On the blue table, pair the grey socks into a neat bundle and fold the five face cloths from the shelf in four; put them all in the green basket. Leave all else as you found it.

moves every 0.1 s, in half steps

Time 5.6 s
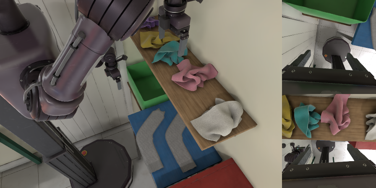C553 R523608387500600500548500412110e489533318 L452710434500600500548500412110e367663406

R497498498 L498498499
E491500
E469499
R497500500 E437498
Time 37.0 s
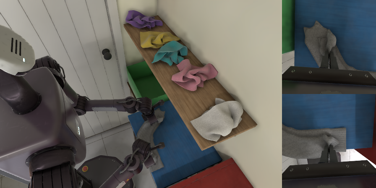C553 R501748328516599506537500407004e431699259 L510748386522597509537500407004e407700387

R516504513 L517502516
R512500509 L511500511
L505498504
R500498500 L500498500
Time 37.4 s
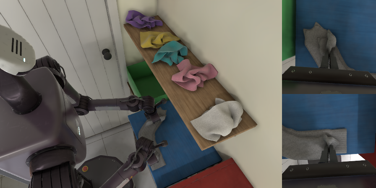C553 R504749331516599507537500407004e434700262 L513748388522597509537500407004e410699386

hold
hold
R500494500 L499494502
R504490501 L500490506
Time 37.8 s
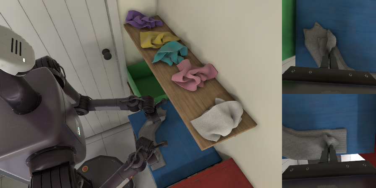C553 R504748330516599507537500407004e434700262 L513748388522597509537500407004e410699387

R506488502 L501488509
R506488502 L502488512
R507494505 L504494512
R507502503 L504502510
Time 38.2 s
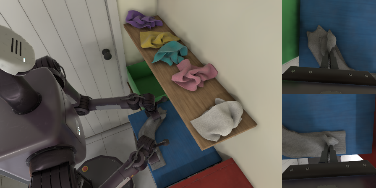C553 R506746331516599507537500407004e434700264 L514746391522597509537500407004e411699386

R506508500 L504508510
R506510500 L503510508
R504512500 L502510505
R502510501 L500508504
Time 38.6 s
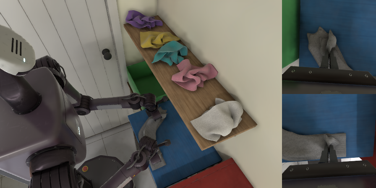C553 R508749331516599507537500407004e436700264 L515749392522597509537500407004e412699386

hold
hold
L498500499
hold
R498500499500500500540 L500498500500500500540
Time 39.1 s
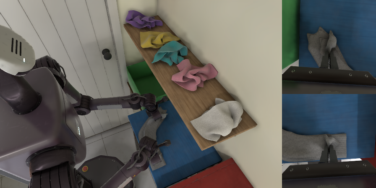C553 R508749331516599507537500407004e436700264 L515749393522597509537500407004e412699387

R499500497500500500540 L497498501500500500540
R500500494500500500540 L497500503500500500540
R501498492500500500540 L495500507500500500540
R500498494501500498540 L495498507500500500540
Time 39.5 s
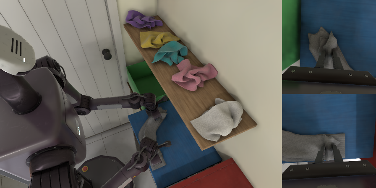C553 R508749330516599507537500407030e435700264 L515749394522597509537500407028e412699387

R500498494501500498533 L496498505500500500535
R501498492 L496498505
R503498493 L496498505
R502500494 L495498507
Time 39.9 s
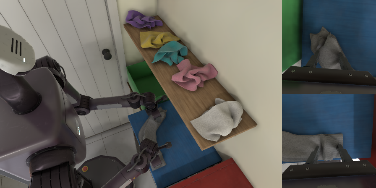C553 R509749329516598507537500407056e435700264 L514749395522597509537500407056e411699386

R500500494 L497498507
R501498492 L498500506
L497500503
hold
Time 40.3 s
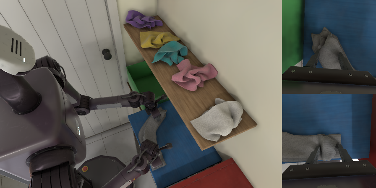C553 R509749328516598507537500407056e434700264 L514749396522597509537500407056e411699387

hold
L498498499
R498494499 L496492499
R498484499 L494484500
R499472497 L493472501
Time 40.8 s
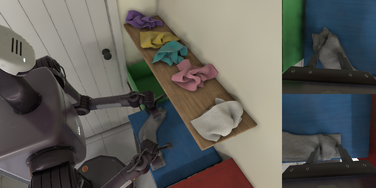C553 R509748328516598507537500407056e434700264 L513748396522597509537500407056e411699386

R500462496 L490462503
R500458494 L489456506
R502456490 L492456510
R503458488 L497458512
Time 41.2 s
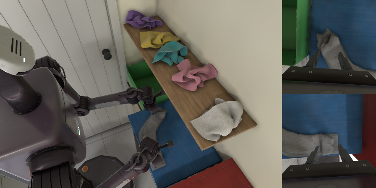C553 R510739326516598507537501407056e431700268 L512739398522597509537500407056e410699385

R503462486 L499460514
R503470486 L499468514
R503478488 L497478512
R500486494 L498486506
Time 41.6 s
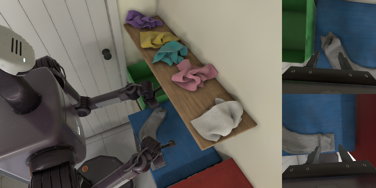C553 R511733324516598507537501407056e430700271 L512732401522597509537500407056e412699384

R501494498 L499494502
hold
hold
hold
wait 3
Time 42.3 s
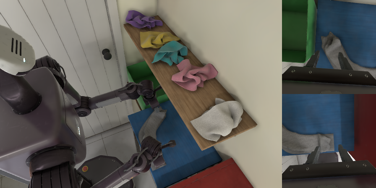C553 R511732323516598507537500407056e430700272 L512732401522597509537500407056e412699384

Le500500506
hold
L498498499500502500497e503498510
L500498500500506500500
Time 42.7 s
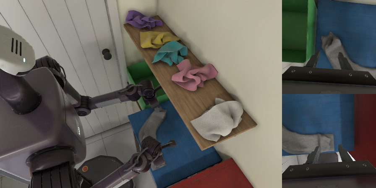C553 R511732323516598507537500407056e430700272 L512732401522597509537500407056e412699386

L503498499501510503500
L504500500502518505500
L506502500502524505500
L506504500501528507500
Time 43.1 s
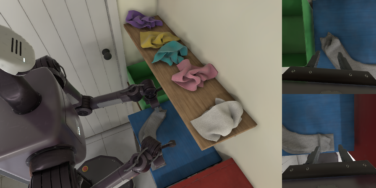C553 R511732323516598507537500407056e430700272 L513732401520598507524502403053e414699385

L506506500501530507500
L507506499501530507500
L506508500503528508500
L508510501503528508500
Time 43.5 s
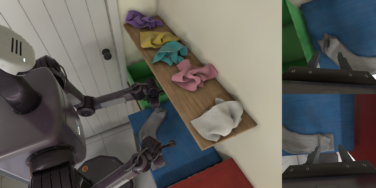C553 R511732323516598507537500407056e430700272 L515734401516599505502505400053e419698384

L506512500501530507500
L504512500501530507500
L506512500503528508500
L506514500501528507500
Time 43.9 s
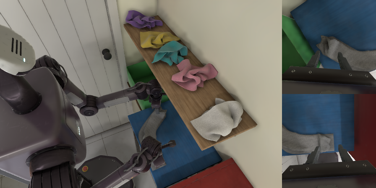C553 R511732323516598507537500407056e430700272 L517737401510599504479506402053e423696384

L504516500500528506500
L503522499499528508500
L503526497496528511500
L503530497494526510500
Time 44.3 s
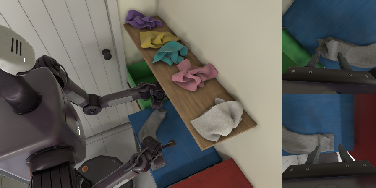C553 R511732323516598507537500407056e430700272 L518742401504600500458502409053e427694384

L503532499494524509500
L500526500495518507500
L500516500497512503500
L499508497499506502500
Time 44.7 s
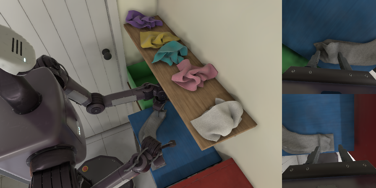C553 R511732323516598507537500407056e430700272 L519748401498600496445496416053e431693384

hold
L498498499500500500500
hold
hold
L498502499
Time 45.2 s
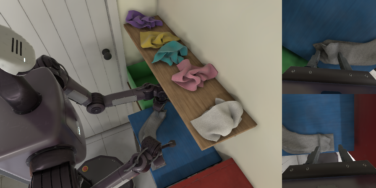C553 R511732323516598507537500407056e430700272 L519748401498600496445496417053e432692384

L498506499
L497506501
L498506499
L498508499
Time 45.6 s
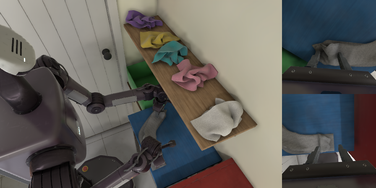C553 R511732323516598507537500407056e430700272 L519750401498600496445496417053e431692384

L498508499
L498506499
L496508499
hold
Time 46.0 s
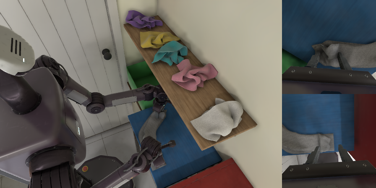C553 R511732323516598507537500407056e430700272 L519751401498600497445496417053e431692385

L496508499
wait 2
L496508499499500502490
L496508499499500502490
L496508500497500501490
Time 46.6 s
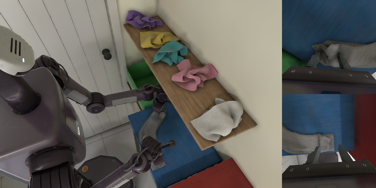C553 R511732323516598507537500407056e430700272 L519751401498600497445496417053e432692385

hold
L496508499500502500490
L495508496500502500490
L494508498499500502490
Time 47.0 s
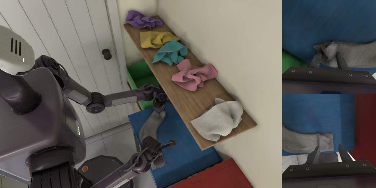C553 R511732323516598507537500407056e430700272 L519751401499600497444497417043e431692385

L496508499497500501490
hold
L494508498499500502490
L494508498499500502490
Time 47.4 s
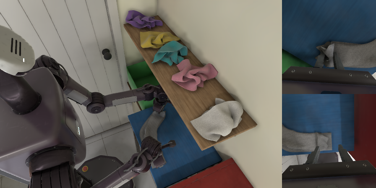C553 R511732323516598507537500407056e430700272 L519751401498600497444496417024e432692385

L494508498500500500490
L494508498500500500490
L496508500499500502492
L496508500499500502492
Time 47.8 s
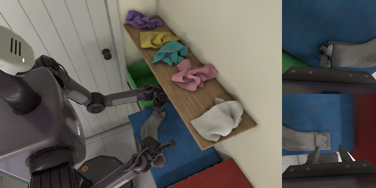C553 R511732323516598507537500407056e430700272 L519751401498600496444496417008e432692385

L496510500
hold
L496508500
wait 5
L496510500
hold
hold
L496508500
hold
hold
hold
L496510500
hold
hold
L496508500
hold
hold
hold
L496510500
hold
hold
L496508500
hold
hold
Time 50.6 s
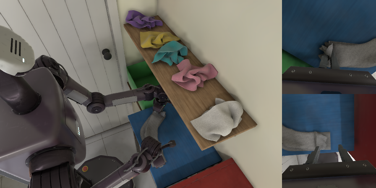C553 R511732323516598507537500407056e430700272 L519751401498600496444496417008e432692385

hold
L496510500
hold
hold
L496508500
hold
hold
hold
L496510500
hold
hold
L496508500
hold
hold
hold
L496510500
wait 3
L500500500
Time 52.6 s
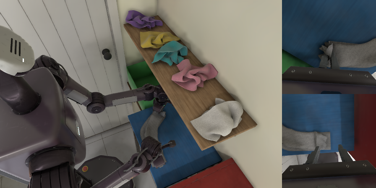C553 R511732323516598507537500407056e430700272 L519751401498600496444496417008e432692385

hold
hold
L496500500
R496498499 Le499502493
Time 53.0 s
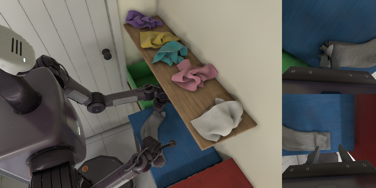C553 R511732323516598507537500407056e430700272 L519751401497600496445496417008e432692385

L494498498501498498500
L491494494
L491482494503496499500
L492470493504494500500
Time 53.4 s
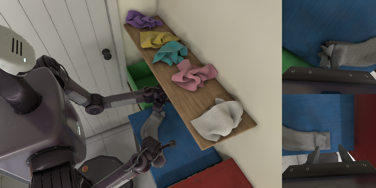C553 R511732323516598507537500407056e430700272 L518748400499600498447497416008e430693383

L491464490505494498500
L490464487503494497500
L489466485503494499500
L487470484500492500500
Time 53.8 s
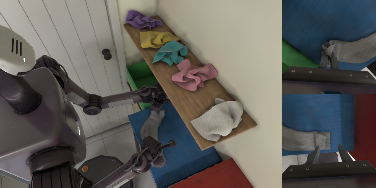C553 R511732323516598507537500407056e430700272 L516741397500600500450500413008e427695384

L486472481500490500500
L484472476500490500500
L482476476500492500500
L482480476500494500500
